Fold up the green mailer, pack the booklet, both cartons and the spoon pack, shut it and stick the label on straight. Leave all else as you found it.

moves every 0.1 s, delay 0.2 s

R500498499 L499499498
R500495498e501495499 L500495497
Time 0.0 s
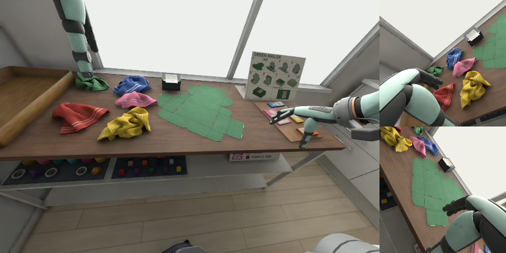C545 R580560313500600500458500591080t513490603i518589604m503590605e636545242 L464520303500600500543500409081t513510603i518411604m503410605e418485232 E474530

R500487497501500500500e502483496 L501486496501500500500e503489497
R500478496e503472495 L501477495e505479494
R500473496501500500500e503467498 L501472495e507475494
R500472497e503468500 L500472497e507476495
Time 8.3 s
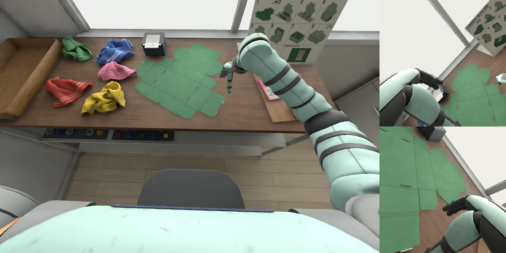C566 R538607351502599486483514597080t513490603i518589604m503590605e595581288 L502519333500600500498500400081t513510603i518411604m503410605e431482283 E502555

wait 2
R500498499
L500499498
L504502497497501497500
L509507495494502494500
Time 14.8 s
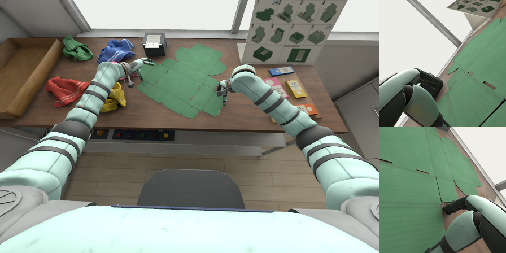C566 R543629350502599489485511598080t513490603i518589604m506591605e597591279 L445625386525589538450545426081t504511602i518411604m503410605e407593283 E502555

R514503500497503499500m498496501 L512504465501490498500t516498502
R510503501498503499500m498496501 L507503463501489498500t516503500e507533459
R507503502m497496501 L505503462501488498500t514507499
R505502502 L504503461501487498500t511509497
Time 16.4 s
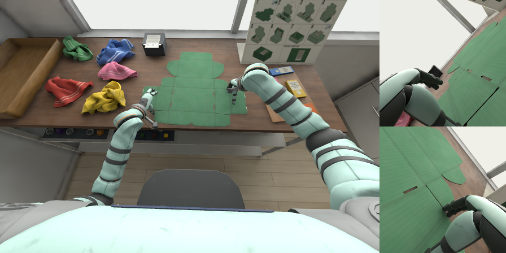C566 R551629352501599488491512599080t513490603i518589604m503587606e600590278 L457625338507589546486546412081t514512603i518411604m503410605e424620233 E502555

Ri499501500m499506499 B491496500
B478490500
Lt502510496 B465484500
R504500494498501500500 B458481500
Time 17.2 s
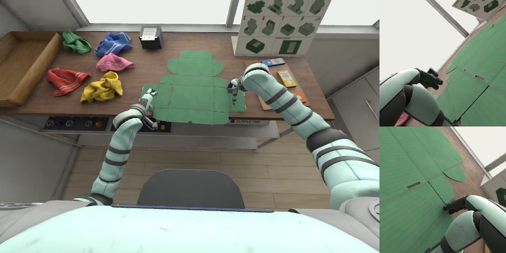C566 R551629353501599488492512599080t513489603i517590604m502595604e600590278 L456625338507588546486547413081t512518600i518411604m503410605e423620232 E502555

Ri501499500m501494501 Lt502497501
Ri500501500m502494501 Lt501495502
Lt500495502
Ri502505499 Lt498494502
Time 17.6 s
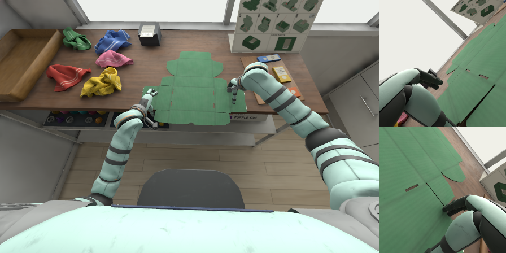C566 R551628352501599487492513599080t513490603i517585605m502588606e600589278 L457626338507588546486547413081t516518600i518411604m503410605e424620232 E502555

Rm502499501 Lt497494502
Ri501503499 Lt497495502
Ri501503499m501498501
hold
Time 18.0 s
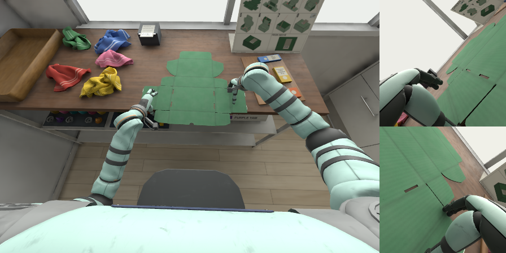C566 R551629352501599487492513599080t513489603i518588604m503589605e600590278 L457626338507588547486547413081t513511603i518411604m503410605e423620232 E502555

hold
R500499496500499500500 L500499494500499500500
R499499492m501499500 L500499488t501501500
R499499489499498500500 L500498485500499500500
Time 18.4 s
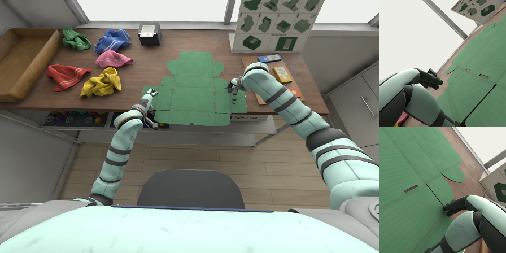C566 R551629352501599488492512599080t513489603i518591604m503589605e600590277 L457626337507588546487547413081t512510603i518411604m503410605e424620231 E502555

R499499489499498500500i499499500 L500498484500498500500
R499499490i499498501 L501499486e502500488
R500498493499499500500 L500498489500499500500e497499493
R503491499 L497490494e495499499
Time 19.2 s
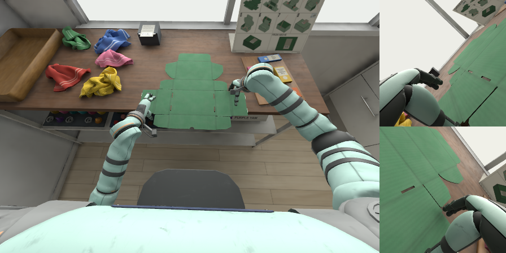C566 R552624349498599486492514599080t513489603i518589604m504588606e603587277 L458622329506589545488545412081t513511603i518411604m503410605e425620228 E502555

R509484518488522524500m499501500 L557502502485507503500e514497553
R508485518488522524500m500501500 L556502502486507503500e518492554
R508486517488522524500 L555502501486508504500e521488553
R508487516489522524500 L555501501485508503500e524484553
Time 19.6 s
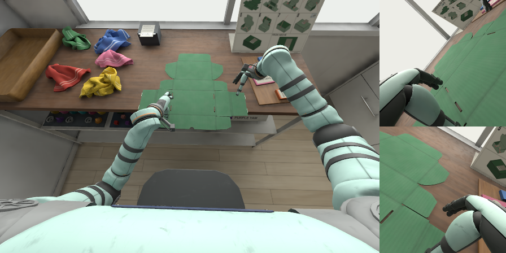C566 R555616358453585475517537592080t513489603i518589604m503589605e602584280 L485623330504597523476523406081t513511603i518411604m503410605e431619250 E502555

R507490516489522524500 L554502501486508503500e524480550
R507493517488522523500 L541508501490506502500e514480541
R507495516488522523500 L525513501493503501500e502483529
R505497515489522524500 L511514500496502499500e495489518
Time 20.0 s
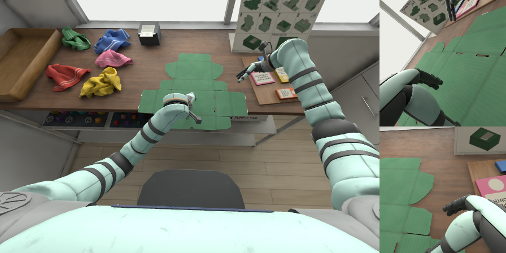C566 R557612365422560482527558577080t513489603i518589604m503590605e599583283 L505625330500600505466505406081t513511603i518411604m503410605e440611270 E502555

R504498515489522524500 L502512499e492494509
R504499514488522523500 L499507498e494498504
R505501515488522523500 L499506499
R505502516488522524500 L499506501498500500500
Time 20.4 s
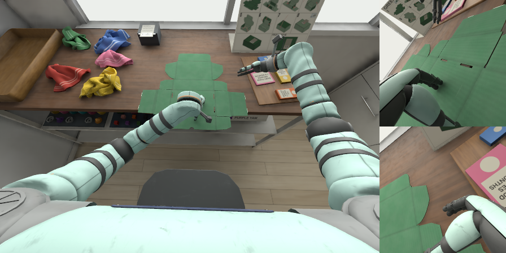C566 R559610374403525503523580555080t513489603i518589604m503590605e596585284 L510630331500600502464502407081t513511603i518411604m503409604e438608276 E502555

R504501515489520522500 Lm501502502
R502499509494513513500 Lt500499500m501502502
R500499503498505504500
R499499500
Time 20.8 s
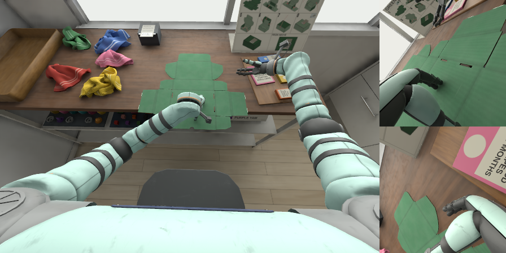C566 R561610381405496531507594535080t513489603i518589604m503590605e594587285 L510630331500600503464503407081t513512603i518411604m503410604e437608276 E502555

Lm501502502
Lt499498501
Lm501502503
hold
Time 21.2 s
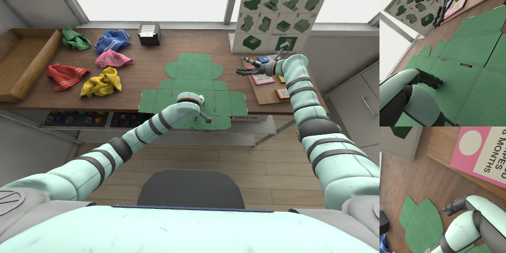C566 R561610382406495533506594534080t513489603i518589604m503590605e594588284 L510630331501600503464503407081t513511603i518411604m503410604e438608276 E502555

R498499500 L499505500
R494502501500499500500 L500503504497501501500e499495507
R490504502500498500500 L500501507498501501500e497492510
R488504503500497500500 L499502504503501500500m502499501
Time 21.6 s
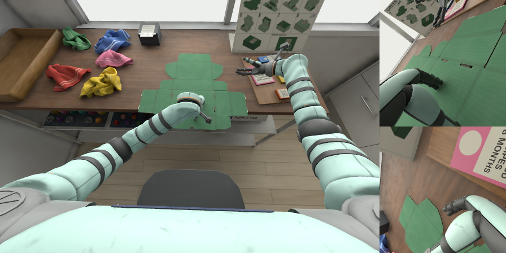C566 R561610382406495533507594534080t513489603i518589604m503590605e593588285 L510630331500600503464503407081t513510603i518411604m503411606e437607277 E502555

R487504502500497500500 L499502499507501500500t500501500m501496500
R487504501500498500500 L498501496510500499500m500497499
R488503500500498500500 L498500496512500499500t501500500m500498499
R488503500500498499500 L499501495512500499500m499498499
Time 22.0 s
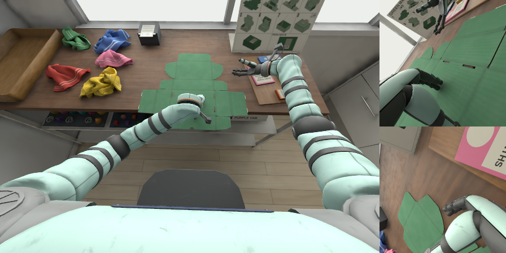C566 R556613382404494529505594534080t513489603i518589604m503590605e589587287 L510630332500599511463510408081t512511603i518411604m505412607e435607276 E502555

R485503501500497499500 L499501496512500499500m499499499
R476502502500494500500 L499500497510500499500m499500499
R468499502500491500500 L499501498507500500500
R465498501500490500500
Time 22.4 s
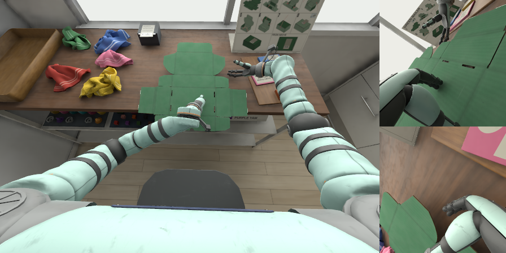C566 R549615383403495524503594534080t513489603i518589604m503590605e584585291 L510630332501596528463527411081t512510603i518411604m504410606e432609273 E502555

R465498501500491500500
R465498501500494499500 Lm500501500
R469498500500496499500 L499500500499500499500
R483498499 L499500501494500499500
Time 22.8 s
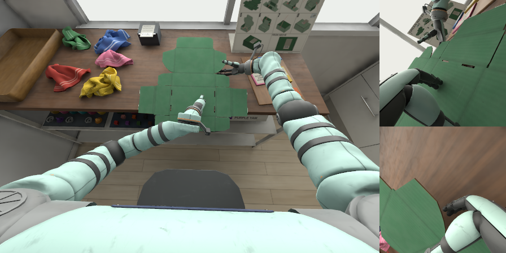C566 R534615384401494510498594534080t513489603i518589604m503590605e573579298 L510630331500595532463530412081t512510603i518411604m504410605e432609273 E502555

L499501502488500500500e504495508
L499501503486500500500
R500497497 L499502503486501500500
R499496494 L499504502486501500500
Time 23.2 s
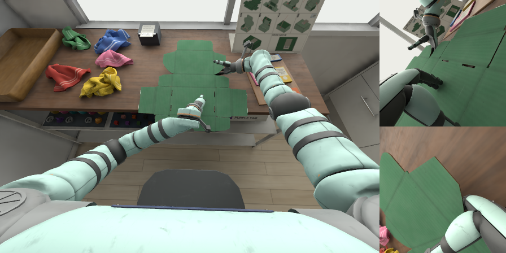C566 R528615384400495508498594534080t513489603i518589604m503590605e570577299 L510630332500598518463517408081t513510603i518411604m504410605e434608276 E502555

R499495491501500500500 L499505502488500500500t501500500
R500493491504498499500 L499507501492500501500
R501491490509495499500 L499509500495500501500m500502502
R501487484516490499500
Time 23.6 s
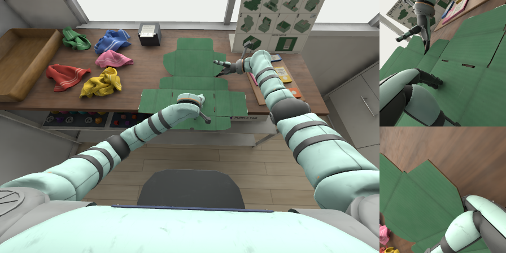C566 R528614382400495507498593537080t513489603i518590604m503590605e574583296 L510630333500600503463503407081t513511603i518411604m504410604e437607278 E502555

R502485479522487498500
R502488476524486498500 Lt500499500
R502491474525486499500 Lm500502503
R502494473525486500500
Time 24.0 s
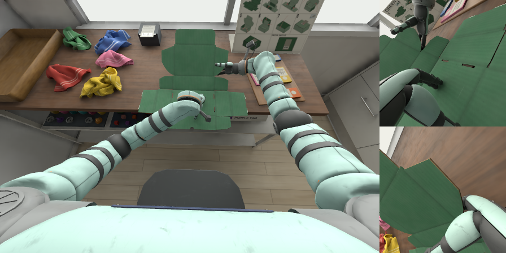C566 R529609375400498491493581559080t513489603i518590604m503590605e580591289 L510630333500600503463503407081t513511603i518411604m503410604e437607278 E502555

R502497473525487500500 Lt501498500m500502503
R502501473525487500500i499498501 Lt501497500
R503504474525487500500
R503508474525487500500i499497501m499498500 Lt501496501
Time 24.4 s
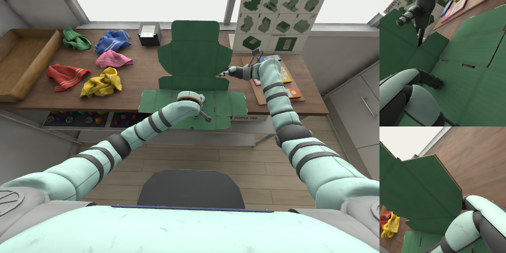C566 R530608363404507472479553582080t513489603i518590604m504591605e582599281 L510630333500600504463504407081t513510603i518411604m503410605e437607279 E502555

R502511474525488499500m499497500 Lt501495501
R502515475525488499500 Lt501494502
R502519476525487499500m499497500 Lt501495501m500503502
R502522480523487499500m499496501
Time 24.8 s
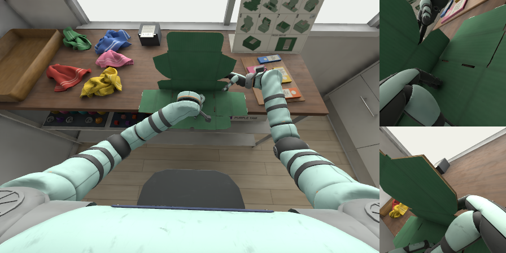C566 R532613349412524460462513591080t513489603i518588605m504591605e582605273 L510630333500600504463504407081t513509603i518411604m503409605e437607279 E502555

R503524484520486499500 Lm500504503
R503522489514487498500i500501499m498496501
R502517495509489497500i500502499
R501511498i500503499m496494502
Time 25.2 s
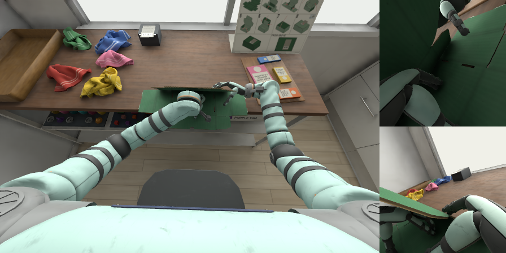C566 R533621343419538454447487584080t513489603i517586605m505591605e580606272 L510630334500600504463504407081t513508603i518411604m503409605e437607279 E502555

R499507498499497498500m496492502 Lm501504502
Rm494491503
R498501501494502498500m495489503 Lm501505501
R495487507484510499500i498499500m493487503
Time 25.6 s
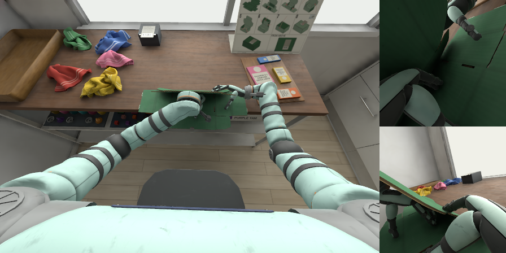C566 R534624342423542452441481578080t513489603i519590604m507595603e579605275 L510630334500600504463504407081t513508603i518411604m503409606e437607279 E502555

R494475515474517501500m494487503
R495473523469517502500m495491501
R496476528467516502500i501502499 Lt500497501
R496481531466515501500m498498500e502485519
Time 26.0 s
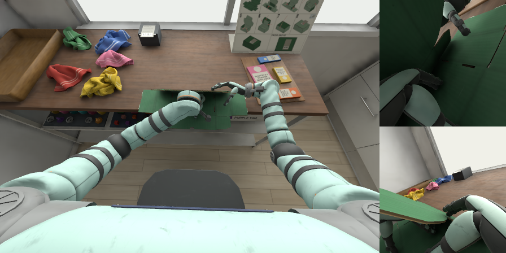C566 R532616346415529457455502590080t513489603i517587605m502585606e582605273 L510630334500600504463504407081t514508603i518411604m504410605e437607279 E502555

R499487530468515501500i501503499m499500500
R508498525471514501500m499502500
R513505518476512500500m502504500 Lt499497500
R509503509487507500500m503505499
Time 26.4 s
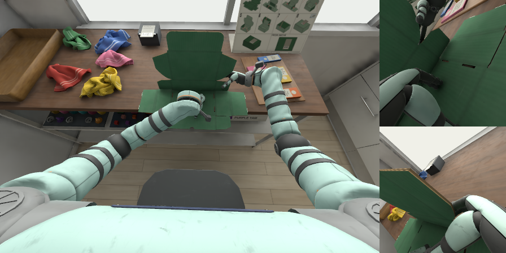C566 R532609359406509467474545586080t513490603i518586605m499583606e584599280 L510630333500600504463503407081t514508603i518411604m504410605e437607279 E502555

Rm504505499 L499509500496500500500
Lt499497501
hold
R500500500
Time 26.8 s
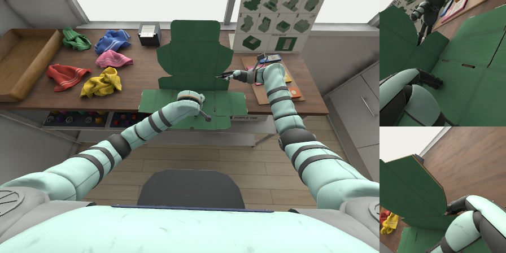C566 R535610363404504474481558579080t513489603i518587605m503589605e585597281 L510630333501600503463503407081t513508603i518411604m503410605e437607279 E502555

hold
R500501501 Lm501504503
hold
R499500501
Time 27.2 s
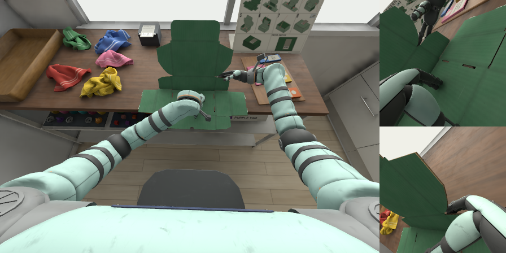C566 R535610363404504474481558579080t513489603i518588605m504590605e584597281 L510630334501600503463503407081t513508603i518411604m503411605e437607279 E502555

L499510499
hold
R500500500
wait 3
Lm501504502
hold
hold
Lm501504501
hold
hold
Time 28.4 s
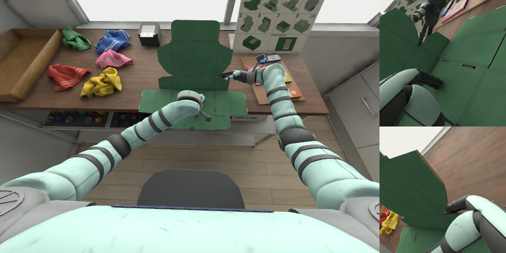C566 R535611363404504474481558579080t513489603i518588605m504590605e584597281 L510630333501600504463504407081t513507603i518411604m503410605e437607279 E502555

hold
hold
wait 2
R507507498504500497500
R514515497508500494500 Lm500503503
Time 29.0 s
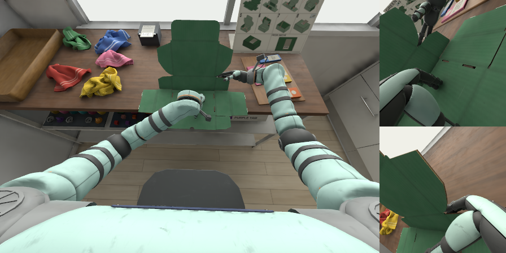C566 R535611362404505474481558580080t513489603i518588605m504590605e584597281 L510630333501600503463503407081t513508603i518411604m504410605e437607279 E502555

R516518496510500493500
R516518496510500493500
R516518496510501494500 Lt500498500
R515517497509501494500
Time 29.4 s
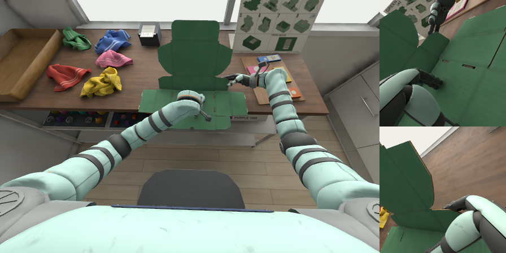C566 R541619361404517476486548587080t513489603i518588605m504590605e586600278 L510630333501600503463504407081t513507603i518411604m503410605e437607279 E502555

R509510498505500496500 Lm501504502
hold
hold
hold
